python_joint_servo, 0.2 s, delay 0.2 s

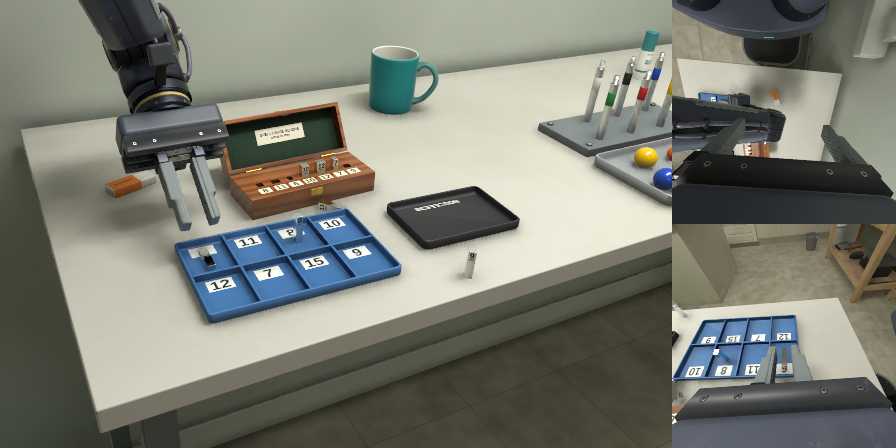R joints -34 63 5 90 -54 95 -20, 414 -86 53, 1 -82 -58, -100 -1 0, 20. L joints 85 -35 84 93 15 90 -2, 356 125 305, 0 0 -100, 0 100 0, 110. Torso joints 501. Camera 253 -670 416, 42 74 -53, 89 -46 5
right.servo_j([-0.593, 1.091, 0.096, 1.574, -0.934, 1.657, -0.342])
right.gripper.move(0.020)
left.servo_j([1.483, -0.615, 1.465, 1.629, 0.261, 1.572, -0.035])
left.gripper.move(0.110)
torso.move(0.501)

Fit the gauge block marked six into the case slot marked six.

right.servo_j([-0.584, 1.147, 0.081, 1.534, -0.922, 1.651, -0.313])
